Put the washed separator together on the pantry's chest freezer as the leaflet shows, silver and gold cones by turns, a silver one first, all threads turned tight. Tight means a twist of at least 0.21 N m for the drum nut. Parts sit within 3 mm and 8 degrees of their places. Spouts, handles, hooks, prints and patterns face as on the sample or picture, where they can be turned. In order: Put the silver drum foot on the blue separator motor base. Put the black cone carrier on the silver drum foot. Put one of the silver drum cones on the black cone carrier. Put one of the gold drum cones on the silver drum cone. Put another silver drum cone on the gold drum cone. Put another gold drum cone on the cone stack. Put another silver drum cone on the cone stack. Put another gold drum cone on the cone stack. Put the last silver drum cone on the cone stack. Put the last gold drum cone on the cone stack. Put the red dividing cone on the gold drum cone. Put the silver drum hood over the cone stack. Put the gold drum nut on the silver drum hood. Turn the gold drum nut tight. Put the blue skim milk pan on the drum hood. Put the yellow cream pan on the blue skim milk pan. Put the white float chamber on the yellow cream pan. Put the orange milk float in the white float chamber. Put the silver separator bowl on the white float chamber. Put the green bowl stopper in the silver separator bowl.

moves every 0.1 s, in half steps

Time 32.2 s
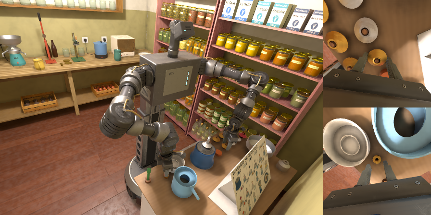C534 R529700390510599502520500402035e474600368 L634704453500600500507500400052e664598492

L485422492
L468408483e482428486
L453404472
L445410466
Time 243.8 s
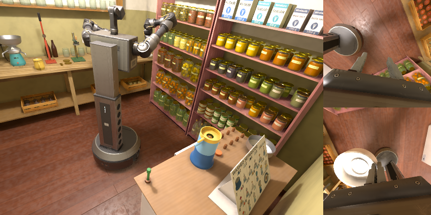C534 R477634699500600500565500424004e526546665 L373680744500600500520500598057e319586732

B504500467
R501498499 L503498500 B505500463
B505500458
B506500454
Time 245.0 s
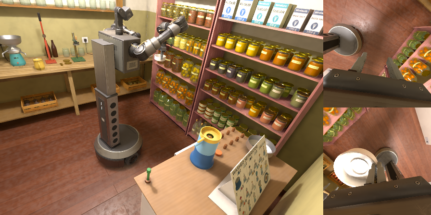C534 R516635665500600500523500403004e544546612 L444679753500600500563500578057e390586767

R500498497 B511499423
L501500499 B511499421
B511499419
B511499417
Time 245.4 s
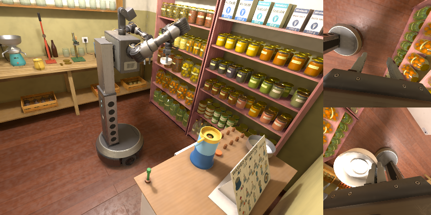C534 R528634642500600500499500400004e543546584 L479680745500600500579500561057e430586771

B511499415
B511499415
B511499414
L499498499 B512499412
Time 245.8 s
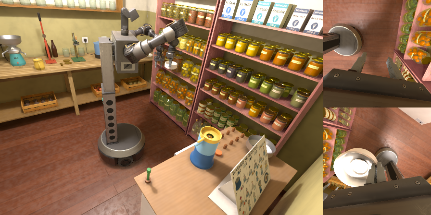C534 R534634615500600500474500404004e534546555 L513680727500600500592500538057e472586765

B512499412
B512499412
B512499413
B512499413
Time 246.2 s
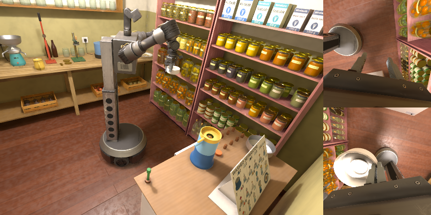C534 R534634586500600500449500414004e518546529 L543680700500600500599500513057e513586747

B511499414
B511499415
B511499416
B511499419
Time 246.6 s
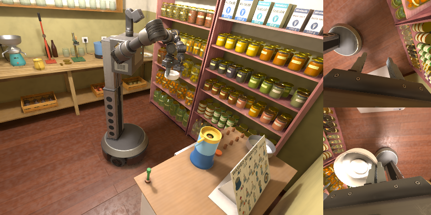C534 R526634560500600500429500430004e496546508 L563679667500600500599500487057e547586720

B511499421
B510499423
B510499426
B510499428
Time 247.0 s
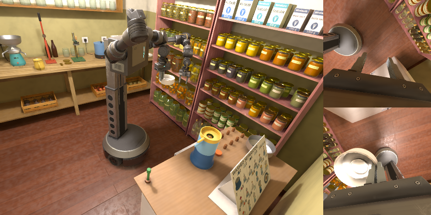C534 R513634538500600500415500448004e472546494 L574680633500600500593500464057e571586689

B509499431
B508499434
B508499437
B508499441
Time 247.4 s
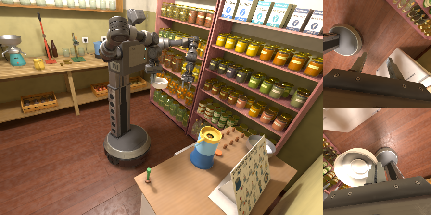C534 R498634522500600500406500466004e449546488 L577679603500600500584500446057e585586658

B508499445
B507499449
L501500501 B506499453
B505499457
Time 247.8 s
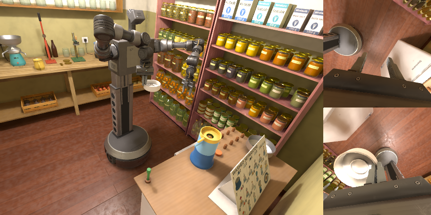C534 R484635511500600500402500482004e430546486 L576680579500600500575500434057e592586632

R500498503 B505499462
B505499466
L500500503 B504499471
B503499475
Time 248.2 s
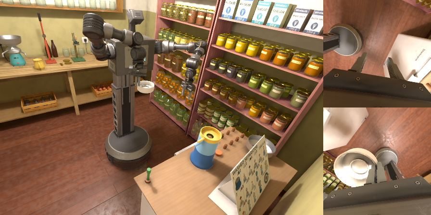C534 R474634506500600500400500492004e418546486 L572679564500600500567500426057e594586615

R501500501 B502499481
B502499485
L500498503 B501499490
R501498501
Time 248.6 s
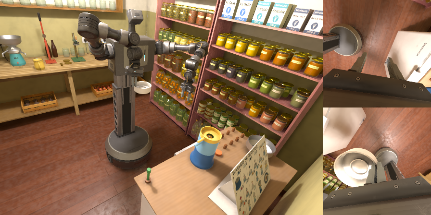C534 R470634504500600500400500497004e413546486 L570679558500600500564500423057e595586608

L501500501 B503499499
B509499500
B518499501
B527499504
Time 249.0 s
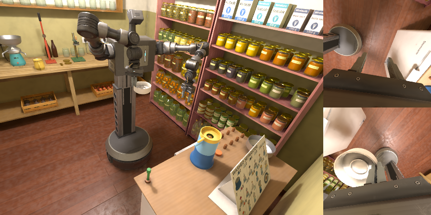C534 R470634502500600499400500498004e413546484 L571679554500600500563500422057e597586602

B535500507
B542500509
B549500508
B555501508
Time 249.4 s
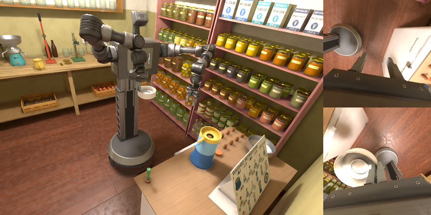C534 R480634486500600500400500498004e423546469 L582679538500600500563500422057e607586588

B560501508
B564501506
B567501505
B569501505
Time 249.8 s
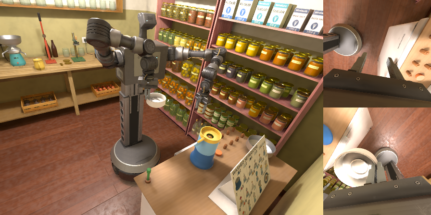C534 R497634464500600500400500497004e440546447 L598679517500600500563500423057e622586567

B570502504
B571502503
B570501501
B566501499
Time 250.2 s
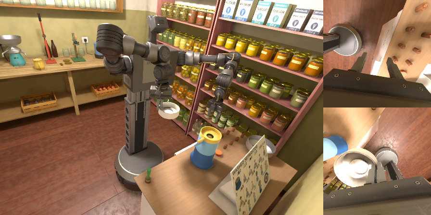C534 R515634439500600500400500497004e458546421 L616679493500600500564500423057e640586543

B563501500
B559501500
B554501498
B548501498
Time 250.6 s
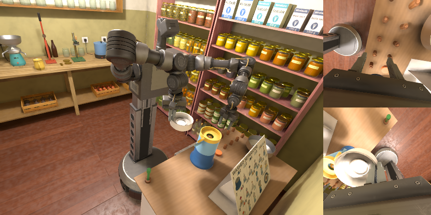C534 R531634418500600500400500496004e473546400 L631680472500600500564500423057e655586522

B541501498
B533501498
B524501498
B516501498
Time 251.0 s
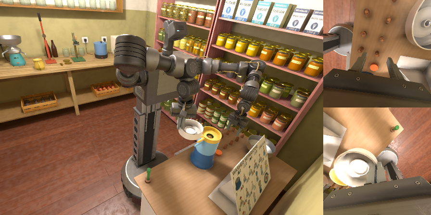C534 R540635405500600500400500496004e482546388 L640680460500600500564500423057e663586510

B508501498
hold
hold
hold
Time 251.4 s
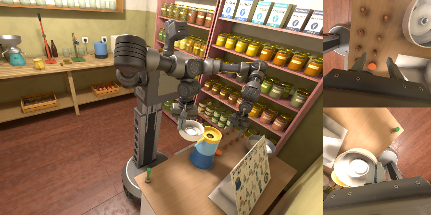C534 R539634404500600500400500497004e482546387 L640679458500600500564500423057e664586507

hold
hold
R501500499
hold
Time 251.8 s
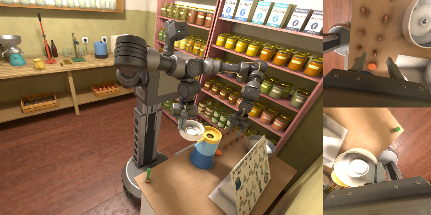C534 R540634404500600500400500497004e483546387 L640680458500600500564500423057e664586508

hold
hold
hold
R517502509 B500500500
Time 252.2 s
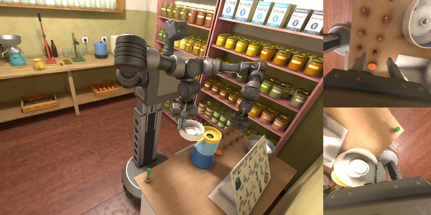C534 R540634404500600500400500497004e483546387 L640679458500600500564500423057e664586508

R536506522
R561510537
R578514548
R589518554
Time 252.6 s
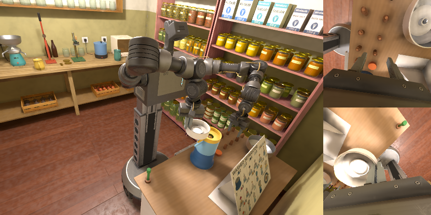C534 R551636411500600500400500497004e496547389 L640679458500600500564500423057e664586508

R589518554e596510537
R584520551e589510541
R574518546
R556516535
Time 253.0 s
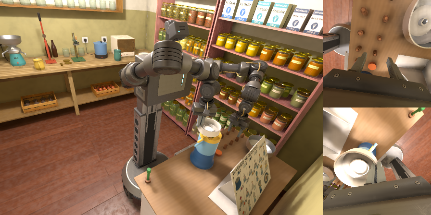C534 R568641421500600500400500497004e515549397 L640679458500600500564500423057e664586508

R538512525
R521506511
hold
hold
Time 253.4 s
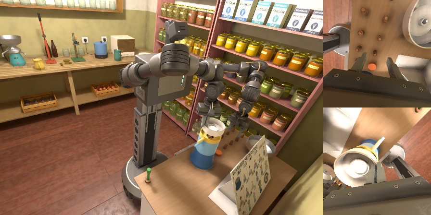C534 R574642424500600500400500497004e520551400 L640679458500600500564500423057e664586508

R497498500
hold
hold
R501504501
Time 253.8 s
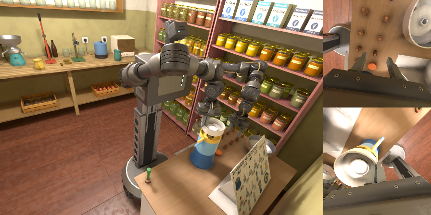C534 R574642424500600500400500497004e520551400 L640679458500600500564500423057e664586508

R501512501
R500524503
R499530501
R500530500
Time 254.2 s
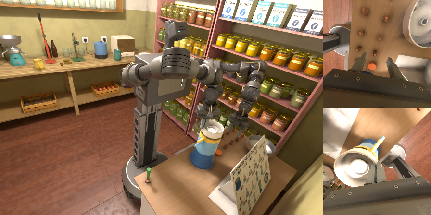C534 R574647425500600500400500497004e522554399 L640679458500600500564500423057e664586508

R500526500
R500516500
hold
hold
R499500499501500501512
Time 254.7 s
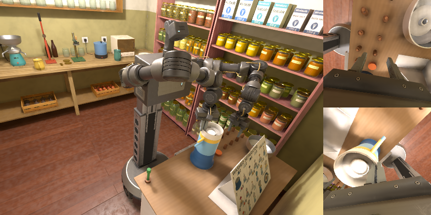C534 R574650425500600500400500497004e523556398 L640679458500600500564500423057e664586508

hold
hold
hold
hold
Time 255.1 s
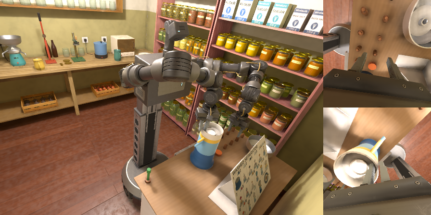C534 R574650425500600500400500497016e523556398 L640679458500600500564500423057e664586508

hold
R500486500 L492506494
R500462500 L478520482
R488450492500500500518 L458538465
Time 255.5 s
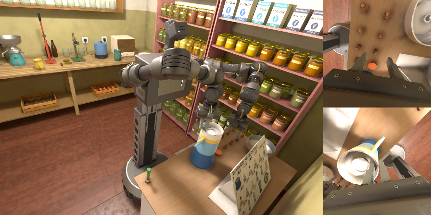C534 R574645425500600500400500497016e522554399 L638682456500600500564500423057e664587505

R463460477e452466489 L439556450
R437484460 L426562440
R418508448 L425560435
R411526443500500500500 L435550443
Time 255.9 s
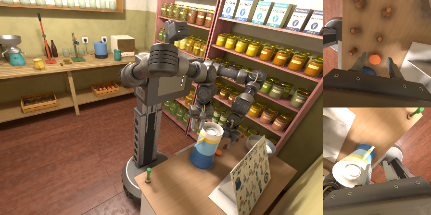C534 R561643416500600500400500497034e510551393 L623695444500600500564500423057e656596489

R412538445 L450536459e466522445
R415542448 L471520477e479512468
R416544449 L489508491e494504487
R417546451
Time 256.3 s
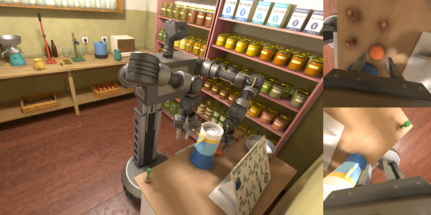C534 R543652405500600500400500496034e494556383 L618699439500600500564500423057e651600481

R417550451e424534464
R418554448e422538468
R419556449e422542471
R420556451e422546474
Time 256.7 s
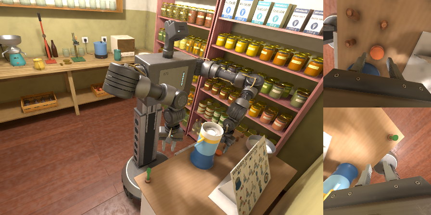C534 R526664395500600501400500496034e477565376 L618698439500600500564500423057e651600481

R422558452e425548479
R426560454
R431560457e424562485
R444552465e435564488
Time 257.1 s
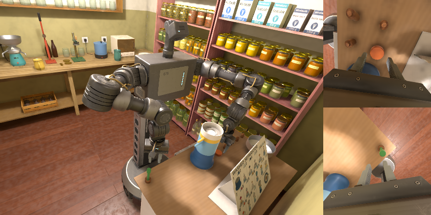C534 R511676385500600501400500496034e461576372 L618698439500600500564500423057e651600481

R459540475
R475524485
R490510495
hold
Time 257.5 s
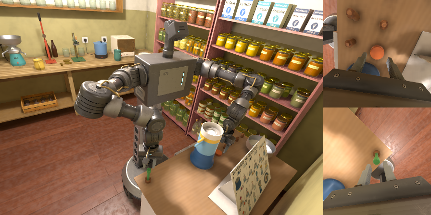C534 R506680383500600500400500496034e454582371 L618698439500600500564500423057e651600481

hold
hold
L500520500
L501540501
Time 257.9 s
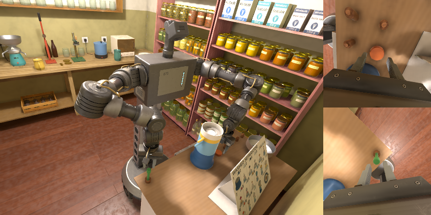C534 R506680383500600500400500497034e454582371 L618701439500600500564500423057e651601481

L500546503
L500536500
L500520500
hold
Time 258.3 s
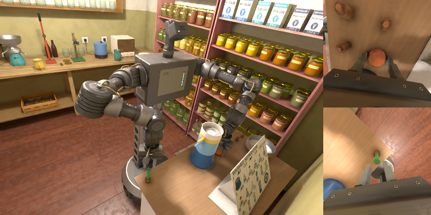C534 R507680383500600500400500497034e455582371 L618707439500600500564500423057e650606480

hold
R500500500 L500500500500500500497
L500500500
L500500500500500500497
